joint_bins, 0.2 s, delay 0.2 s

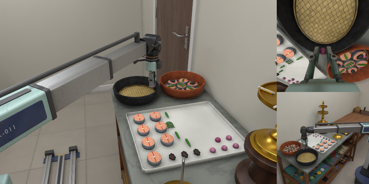R joints 45 90 249 237 0 -90 -105, 720 -668 99, -1 0 -100, 87 -49 -1, 22. Torso joints 613. Base. Camera -326 -384 647, 86 -17 -48, -21 -98 -3

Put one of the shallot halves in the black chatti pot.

128 128 128 128 128 128 128 53 128 128 128 128
